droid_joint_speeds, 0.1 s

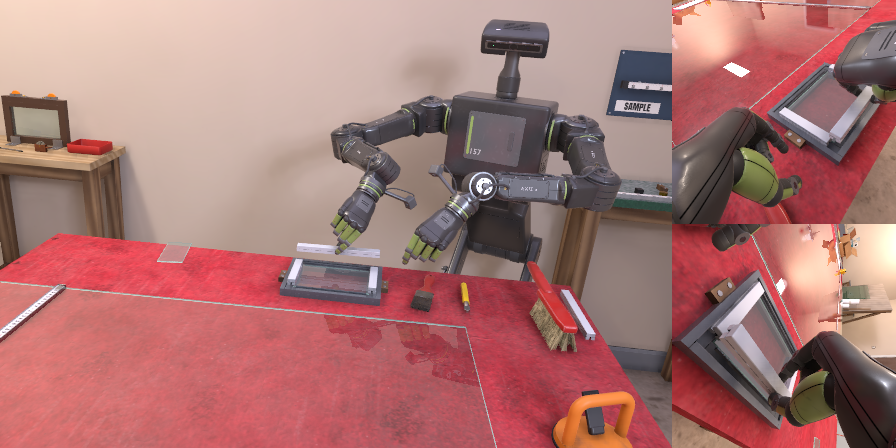R joints 75 31 -79 81 34 -69 23, 656 -198 66, 21 -47 -86, 92 39 1, 5, tips 16 32 124, 16 59 125, 6 45 63, -10 43 55, -22 42 51. L joints 77 20 -82 78 60 -51 65, 610 -32 71, -6 -43 -90, -99 11 1, 18, tips 15 -24 125, 15 -70 125, 6 -43 75, -10 -40 66, -21 -39 60. Torso joints 351. Base. Camera 1783 370 593, -83 -43 -35, -48 88 7

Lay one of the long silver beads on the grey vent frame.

[-0.19, 0.09, -0.03, 0.15, -0.36, 0.15, 0.28, 1.00, 0.000, 0.000, 0.000, 0.000, 0.000, 0.000, 0.000, 0.000, 0.000, 0.000, 0.000, 0.000, 0.000, 0.000, 0.000, 0.00, 0.00, 0.00, 0.00, 0.00, 0.00, 0.00, 0.81, 0.000, 0.000, 0.000, 0.000, 0.000, 0.000, 0.000, 0.000, 0.000, 0.000, 0.000, 0.000, 0.000, 0.000, 0.000, 0.000, 0.000, 0.000, 0.00]
